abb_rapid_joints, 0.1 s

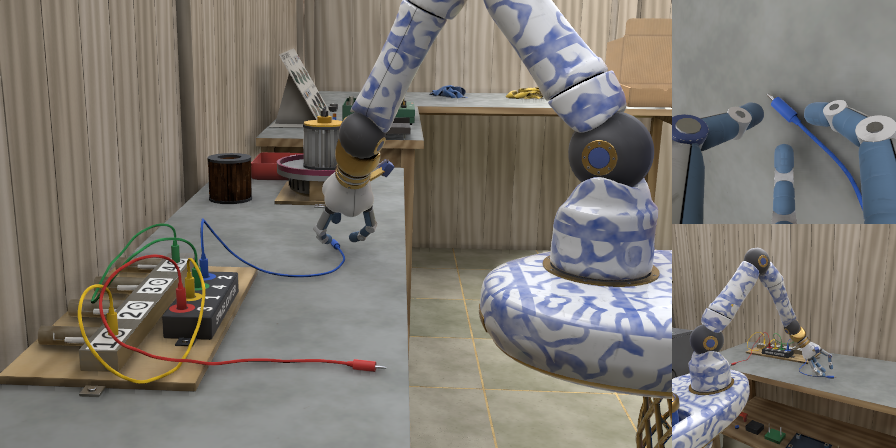R joints 29 31 7 123 -93 31 -47, 456 -299 41, 18 -59 -79, -25 75 -61, 39, tips 0 -28 146, 24 14 147, -24 14 147. Torso joints 534. Base. Camera 353 1152 441, 7 -96 -26, -100 -8 0
MoveAbsJ [29.4,31.3,6.8,122.5,-92.7,30.8,-47.1], vmax, fine, tool0;
g_MoveTo 39.2;
Set_thumb [0.0,-27.7,146.4];
Set_index [24.0,14.0,146.7];
Set_middle [-23.6,13.8,146.8];
Set_torso [534.2];
Set_base [0.0,0.0,0.0];

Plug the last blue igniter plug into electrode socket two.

MoveAbsJ [29.4,33.3,6.4,121.4,-94.6,30.6,-45.3], vmax, fine, tool0;
g_MoveTo 32.8;
Set_thumb [0.0,-24.2,146.4];
Set_index [20.5,11.5,146.7];
Set_middle [-19.6,11.3,146.8];
